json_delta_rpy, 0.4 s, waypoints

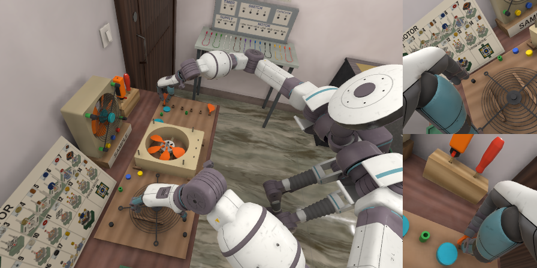R 810 -522 898, 6 -3 -100, 87 -48 6, 0, tips 21 46 153, 24 69 155, 9 55 79. L 863 164 1018, 0 0 -100, -94 34 0, 119, tips 22 14 152, 30 -130 154, 6 -130 154. Base. Camera 860 443 1697, -20 -64 -74, -98 17 11

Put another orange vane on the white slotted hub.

{"right": {"position": {"x": -4.1, "y": 90.5, "z": 36.7}, "rotation": {"roll": -1.1, "pitch": 0.7, "yaw": -15.5}, "thumb": {"thumb_x": 0.9, "thumb_y": 9.0, "thumb_z": -2.1}, "index": {"index_x": 1.8, "index_y": -9.1, "index_z": -2.4}, "middle": {"middle_x": 0.0, "middle_y": 0.7, "middle_z": -0.5}}, "left": {"position": {"x": 0.3, "y": 0.4, "z": -0.3}}}
